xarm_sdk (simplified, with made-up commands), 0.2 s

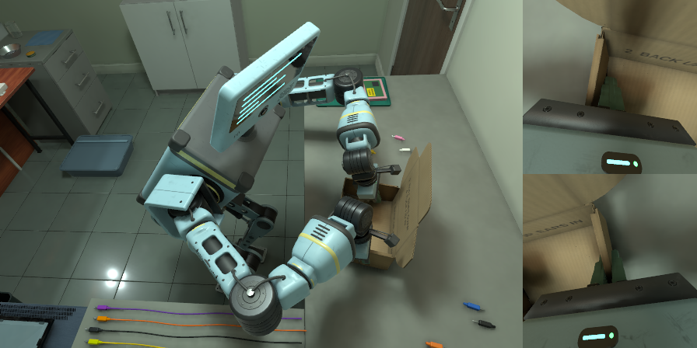R 566 -176 42, 28 1 -96, 3 -100 0, 8. L 573 49 24, 38 14 -91, 2 -99 -14, 0. Base. Camera 503 -645 927, -28 59 -76, 94 33 -9
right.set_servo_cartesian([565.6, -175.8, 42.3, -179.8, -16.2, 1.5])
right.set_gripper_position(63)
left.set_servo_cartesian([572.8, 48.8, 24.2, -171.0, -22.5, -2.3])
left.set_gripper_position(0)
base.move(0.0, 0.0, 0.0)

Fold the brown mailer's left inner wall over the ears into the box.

right.set_servo_cartesian([566.6, -180.3, 38.2, -179.3, -17.0, 1.6])
right.set_gripper_position(0)
left.set_servo_cartesian([577.5, 57.0, 26.6, -170.6, -28.5, -3.4])
base.move(0.0, -0.1, 0.0)
